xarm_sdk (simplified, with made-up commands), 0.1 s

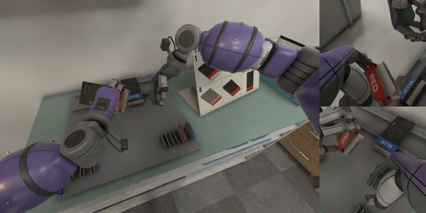R 467 -122 147, -60 29 -75, 80 34 -50, 18, tips 15 30 124, 23 63 125, 7 63 125, -10 40 66. L 527 19 148, 72 -9 -69, -60 41 -68, 84, tips 15 3 125, 24 -96 126, 6 -96 125, -10 -43 56. Base. Head -19 49. Camera 167 -25 488, 62 -21 -76, -32 -95 0
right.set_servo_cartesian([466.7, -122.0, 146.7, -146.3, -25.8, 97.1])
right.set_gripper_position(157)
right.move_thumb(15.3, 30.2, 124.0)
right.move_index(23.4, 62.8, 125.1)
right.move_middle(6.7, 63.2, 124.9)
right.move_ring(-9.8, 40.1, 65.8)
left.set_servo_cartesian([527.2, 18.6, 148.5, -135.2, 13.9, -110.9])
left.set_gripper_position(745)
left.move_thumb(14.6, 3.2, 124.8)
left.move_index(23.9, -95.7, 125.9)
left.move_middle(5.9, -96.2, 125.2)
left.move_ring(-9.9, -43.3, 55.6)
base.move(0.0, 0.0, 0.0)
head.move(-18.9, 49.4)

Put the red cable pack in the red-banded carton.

right.set_servo_cartesian([458.1, -130.1, 146.3, -151.0, -27.4, 107.7])
right.move_thumb(15.4, 30.2, 124.0)
right.move_index(23.4, 62.9, 125.0)
right.move_middle(6.6, 62.4, 124.2)
right.move_ring(-9.8, 40.2, 65.6)
left.set_servo_cartesian([527.0, 18.6, 148.9, -135.2, 13.9, -110.9])
left.set_gripper_position(616)
left.move_thumb(14.7, -3.7, 125.9)
left.move_index(23.6, -90.1, 126.8)
left.move_middle(5.8, -95.3, 125.1)
base.move(0.0, -0.2, 0.0)
